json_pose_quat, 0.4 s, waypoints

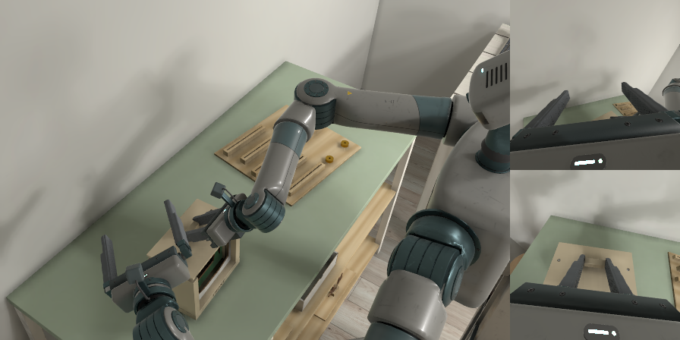R 596 255 200, 73 4 -68, 7 -100 1, 49. L 570 437 408, 77 -63 -11, -54 -74 41, 128. Base. Camera 32 896 1223, 38 -61 -70, -83 -55 4
{"right": {"position": [0.596, 0.255, 0.200], "rotation": [0.011, -0.917, -0.031, -0.397], "gripper": 0.049}, "left": {"position": [0.570, 0.437, 0.408], "rotation": [0.349, 0.740, -0.096, 0.567], "gripper": 0.128}, "base": [0.000, 0.000, 0.000]}

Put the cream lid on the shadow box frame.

{"right": {"position": [0.596, 0.255, 0.189], "gripper": 0.039}}
